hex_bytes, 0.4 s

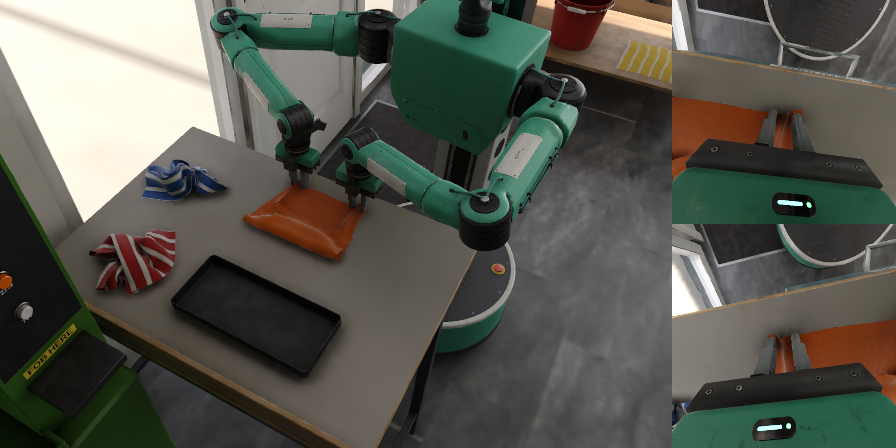R -100 1128 1156, 0 100 -1, 86 0 -50, 22. L 59 1128 1068, 0 100 0, 87 0 -50, 22. Base. Camera 1941, 0 75 66, 100 0 0

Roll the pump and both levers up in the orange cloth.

8048218008078137FEDEB7FB7E080181B80A801DEF800800800
